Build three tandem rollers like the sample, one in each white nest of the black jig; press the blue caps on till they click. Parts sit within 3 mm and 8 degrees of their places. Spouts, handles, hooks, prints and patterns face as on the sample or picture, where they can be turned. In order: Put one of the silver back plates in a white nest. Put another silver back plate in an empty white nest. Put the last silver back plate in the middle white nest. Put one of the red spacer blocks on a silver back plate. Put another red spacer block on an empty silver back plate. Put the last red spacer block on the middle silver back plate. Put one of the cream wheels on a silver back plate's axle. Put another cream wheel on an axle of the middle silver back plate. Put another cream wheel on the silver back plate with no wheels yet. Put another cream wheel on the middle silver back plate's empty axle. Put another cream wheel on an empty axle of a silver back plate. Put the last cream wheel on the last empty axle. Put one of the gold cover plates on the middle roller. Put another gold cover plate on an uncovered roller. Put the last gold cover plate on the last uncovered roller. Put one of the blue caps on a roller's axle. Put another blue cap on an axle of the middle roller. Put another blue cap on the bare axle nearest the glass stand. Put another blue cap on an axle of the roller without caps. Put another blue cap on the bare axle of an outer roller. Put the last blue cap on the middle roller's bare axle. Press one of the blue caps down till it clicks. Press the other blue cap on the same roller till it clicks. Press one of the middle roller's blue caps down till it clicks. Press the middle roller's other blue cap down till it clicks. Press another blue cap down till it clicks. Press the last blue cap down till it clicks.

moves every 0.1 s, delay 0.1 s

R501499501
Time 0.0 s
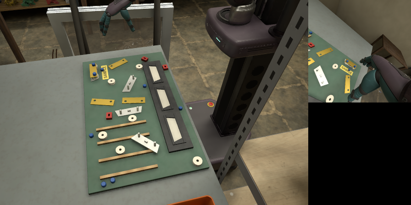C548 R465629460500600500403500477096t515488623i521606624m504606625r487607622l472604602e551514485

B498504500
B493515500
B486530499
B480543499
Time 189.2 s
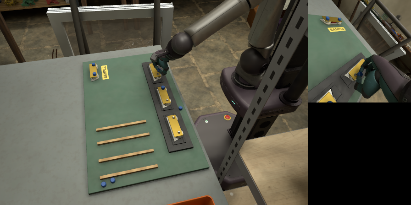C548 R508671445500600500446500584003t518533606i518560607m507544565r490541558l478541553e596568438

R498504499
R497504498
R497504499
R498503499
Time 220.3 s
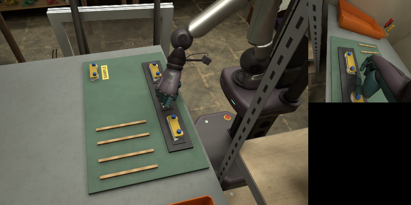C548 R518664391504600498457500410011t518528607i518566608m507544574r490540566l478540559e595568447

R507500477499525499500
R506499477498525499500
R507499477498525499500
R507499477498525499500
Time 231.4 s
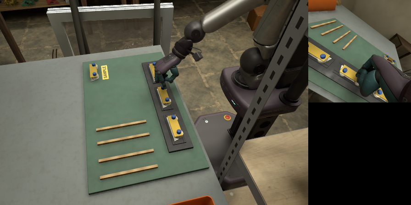C548 R513665418504599489404501473000t521544580i517548625m506543575r490540567l478538559e611567445

R498511511
R499512505
R500512502
R501513501i500501500
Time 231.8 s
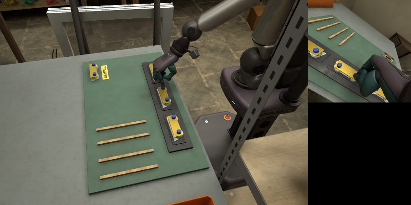C548 R512667423503599489404500473000t521544580i517547624m506543575r490540567l478538559e608567445

R502516501i500502501
R503517501i500502501
Ri499504502
Ri499506502
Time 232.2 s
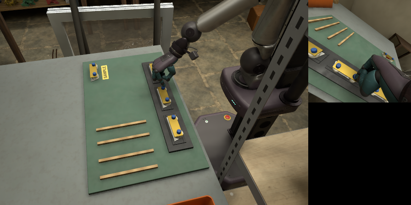C548 R511668423502599489404499474000t521544580i519542622m506543575r490540567l478538559e607567445

Ri498507503
Ri498511504
Ri498511504
Ri498510503
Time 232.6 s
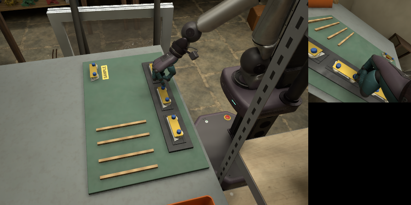C548 R511668423502599488403499474000t521544580i518542622m506543575r490540567l478538559e607567445

R505510500i497512504
R504503500i498511504
R503498500i498510503
R503494501i497513504
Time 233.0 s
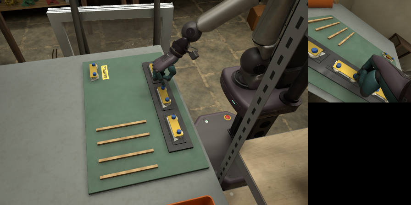C548 R511668423503599489404499474000t521544580i518544623m506543575r490540567l478538559e608567445

R501490504
R499488510i497512503
R495491523i500498500
R492495537i501493498
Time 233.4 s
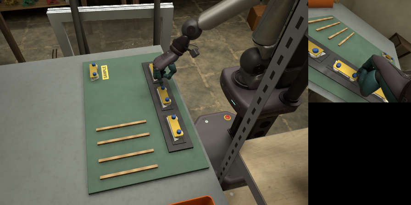C548 R512666424504599489404501473000t521544580i516557627m506543575r490540567l478538559e610567445

R489498548i501491498
R488500552
R490504545i501497499
R493508534
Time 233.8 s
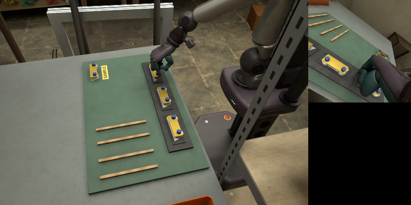C548 R509665437504599489404501473000t521544580i517550625m506543575r490540567l478538559e607567445

R497511520i500499500
R499511510i500499500
R500511504
R500512501
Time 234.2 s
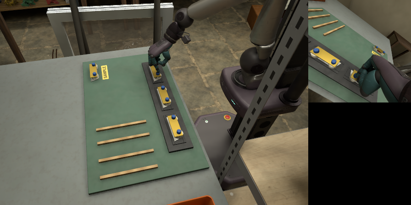C548 R507667445504599489404501473000t521544580i517548625m506543575r490540567l478538559e602567445

R501515501i500502500
R502517501i499503501
R503517501i499503501
Ri499503501
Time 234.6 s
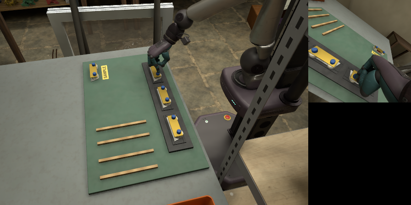C548 R506668445502599489404499473000t521544580i518544623m506543575r490540567l478538559e600567445

Ri499505502
Ri498507502
Ri498508503
hold
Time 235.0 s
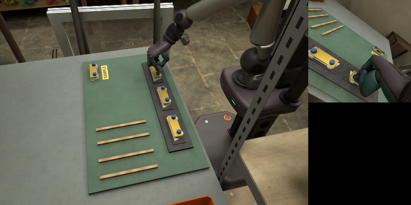C548 R505668445502599488404499474000t521544580i518542623m506543575r490540567l478538559e600567445

R504514501i498511503
R504509501
R504503501i498508503
R503497501i498509503
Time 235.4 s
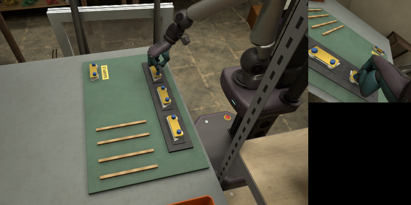C548 R506668445502599488404499473000t521544580i518544623m506543575r490540567l478538559e600567445

R502493502i498509503
R501490504i498509502
R499489508i499505501
R496492518i500497499
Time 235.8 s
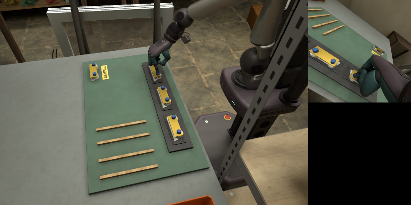C548 R507667446504599489404501473000t521544580i516552626m506543575r490540567l478538559e602567445

R494496529i501497499
R492499538i500498499
R492501539
R493505533
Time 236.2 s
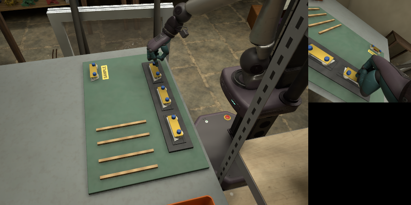C548 R505665453504599489404501473000t521544580i518547624m506543575r490540567l478538559e600567446

R495508523i500502501
R498510513i500502501
R500511506
R501511502
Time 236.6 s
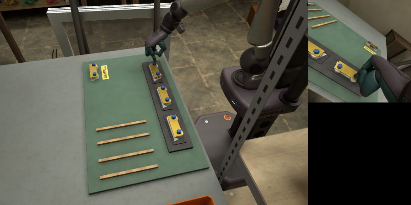C548 R503667461504599489404501473000t521544580i518547624m506543575r490540567l478538559e594568447

R501512501
R501516500
R502517500i499503501
R503517500
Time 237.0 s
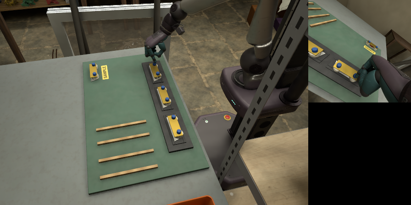C548 R502668462503599489404499473000t521544580i518544623m506543575r490540567l478538559e593568448

hold
Ri498506502
Ri498507502
Ri498508503
R504516501i498510503
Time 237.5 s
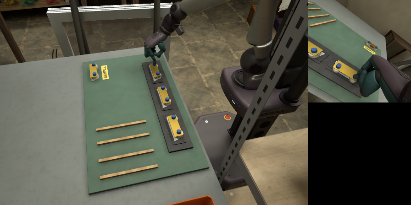C548 R502668462502599489404499474000t521544580i518542623m506543575r490540567l478538559e592568448

R503511501i497511504
R502505501i497512504
R501499501
R500493501i497511503
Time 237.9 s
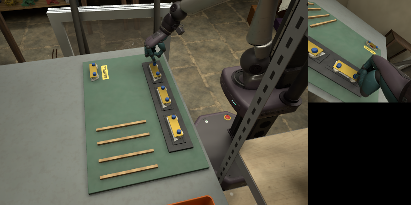C548 R502668462503599489404500473000t521544580i518545623m506543575r490540567l478538559e593568448

R499488501i498511503
R498482500
R493471498502500501500i500499500
R484458495504500501500i501496499
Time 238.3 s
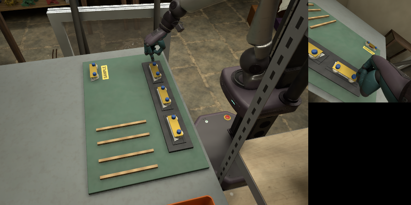C548 R502664462504599489404501473000t521544580i516553626m506543575r490540567l478538559e594568447

R475448492507500502500i501495499
R468444491509500502500
R472450492508500502500
R480461494
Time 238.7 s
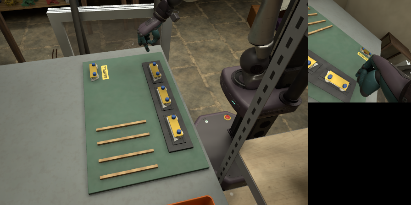C548 R494649460502600497404501473000t521544580i517548625m506543575r490540567l478538559e597568446

R490476497503500501500
R496488499
hold
hold
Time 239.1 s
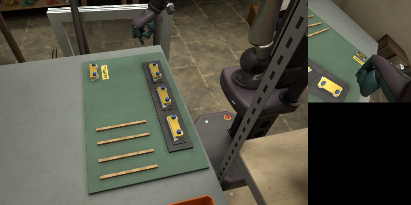C548 R490641459501600500404501473000t521544580i517548624m506543575r490540567l478538559e597568445

hold
Ri500501500
Rt499500510i499512503m500500506r500500501
Rt497488533i499532504m499505524r500500517l501498509
Rt495461543i501545502m498530544r498515543l500504532
Rt495449532i503541498m499552542r498546553l495532548
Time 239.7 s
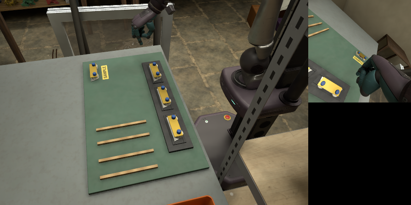C548 R490641459501600500404501473000t520544592i516560627m505543583r490539570l478538561e597568445

Rt497456512i502530495m500550525r497560538l495566534
Rt499475499i502515496m499531507r500548514l496558513
Rt499489498i502507498m500517500r500528499l496536495
Rm499510500r500513498l499512495
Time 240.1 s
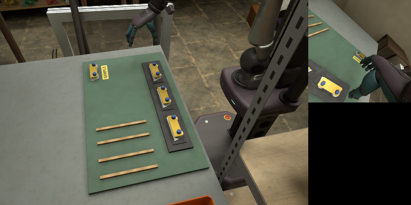C548 R490641459501600500404501473092t516493624i519604625m505596625r487594624l473592608e597568445

Rt500498500l499505497
hold
Rm500501500
hold
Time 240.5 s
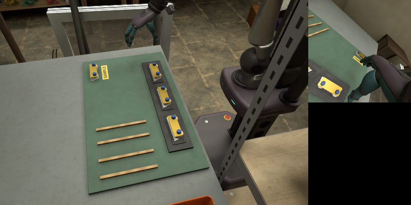C548 R490641459501600500404501473096t515487623i521606624m504606625r487607622l472602604e597568445

hold
hold
hold
hold
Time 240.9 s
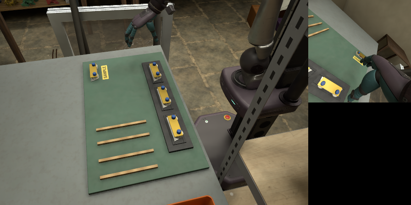C548 R490641459501600500404501473096t515488623i521606624m504606625r487607622l472601604e597568445

hold
hold
hold
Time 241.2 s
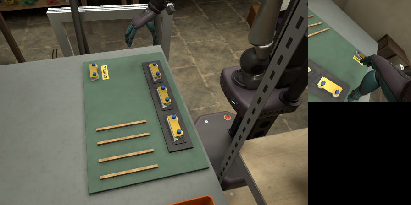C548 R490641459501600500404501473096t515488623i521606624m504606625r487607622l472601604e597568445

hold
hold
hold
hold
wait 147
done
